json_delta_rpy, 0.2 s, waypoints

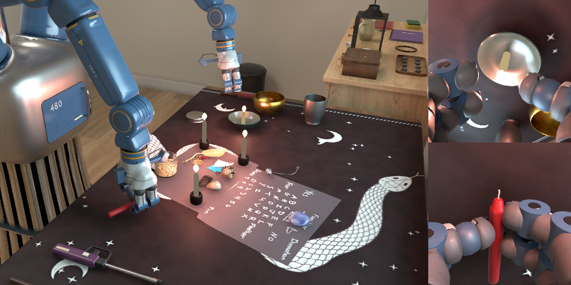R 534 -221 37, -1 0 -100, 88 -47 -1, 3, tips 0 -15 106, 15 11 110, -15 11 111. L 567 315 132, 20 -12 -97, -48 85 -20, 30, tips 0 27 108, 15 -25 109, -15 -26 110. Camera 987 -933 640, -31 82 -48, 93 36 2

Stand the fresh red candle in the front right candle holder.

{"right": {"position": {"x": -1.2, "y": 2.5, "z": 12.4}, "rotation": {"roll": 1.2, "pitch": -0.4, "yaw": 0.2}, "grip": 0.00, "thumb": {"thumb_x": 0.0, "thumb_y": 9.6, "thumb_z": -7.4}, "index": {"index_x": 0.1, "index_y": -9.9, "index_z": -7.3}, "middle": {"middle_x": 0.1, "middle_y": -10.4, "middle_z": -7.6}}, "left": {"position": {"x": -0.1, "y": 0.0, "z": 0.1}, "thumb": {"thumb_x": 0.0, "thumb_y": -0.1, "thumb_z": -0.1}, "index": {"index_x": 0.0, "index_y": 0.3, "index_z": -0.3}, "middle": {"middle_x": 0.1, "middle_y": -0.1, "middle_z": -0.1}}}
